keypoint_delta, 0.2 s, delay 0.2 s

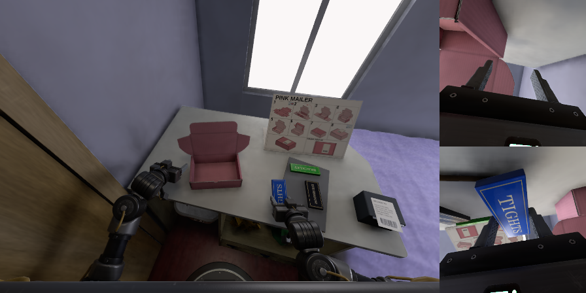R 251 660 289, 2 62 79, -100 1 2, 57. L -189 609 428, 22 56 80, -96 0 27, 72. Base. Head 0 49. Camera 719, 0 75 66, 100 0 0

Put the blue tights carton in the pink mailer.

R486484514430486525445483481 L500500501 B500500500 E501500
